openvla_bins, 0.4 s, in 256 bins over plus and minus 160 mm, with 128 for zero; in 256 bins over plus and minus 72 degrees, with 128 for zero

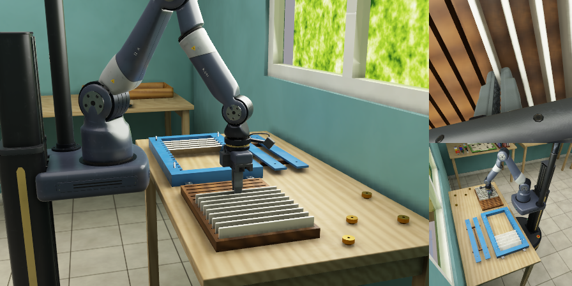R 61 131 1228, 1 97 25, 27 24 -93, 5. Base. Camera 448, 0 -97 -24

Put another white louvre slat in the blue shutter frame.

128 118 125 128 128 128 0 128 128 128
